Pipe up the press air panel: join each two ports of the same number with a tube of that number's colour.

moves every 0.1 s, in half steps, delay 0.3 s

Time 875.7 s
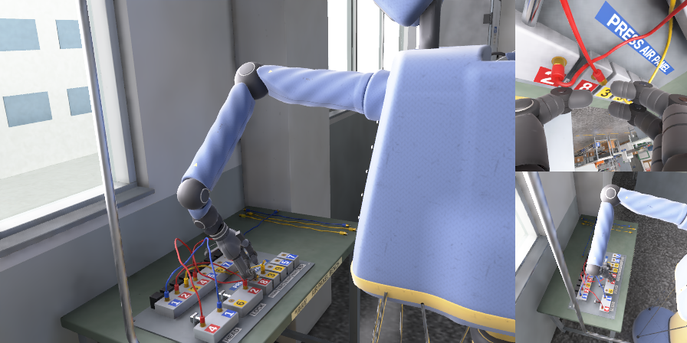C516 R490678579548583528489474596020t500478659i515520660m485520660e499531614

R503512497e494510494
R501506496
hold
hold
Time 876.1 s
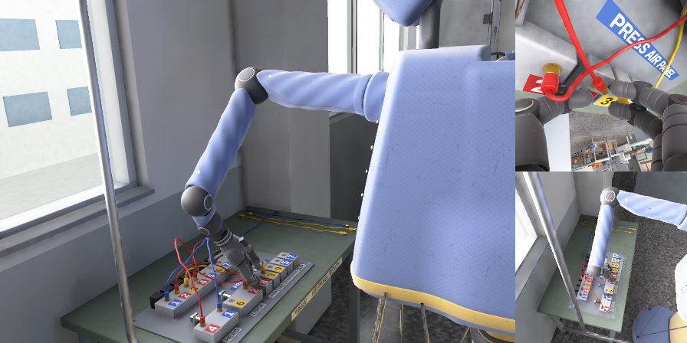C516 R491683580548583529488474596020t500478659i515520660m485520660e498534614

hold
R502502499
R501504497
R501504497
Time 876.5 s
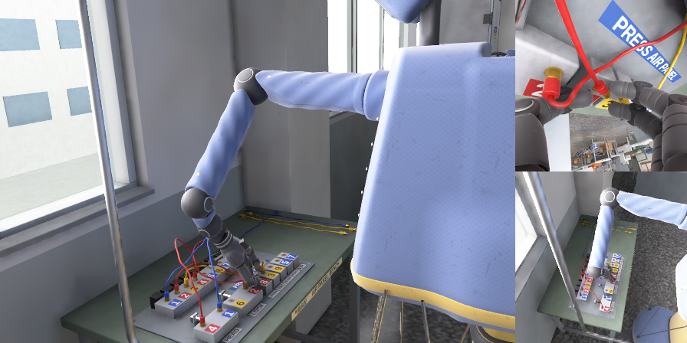C516 R491684580547583529488474596020t500478658i515520660m485520660e498534614

R502504499502500499500t500499501
hold
hold
Rt500504501i500495500m500494500
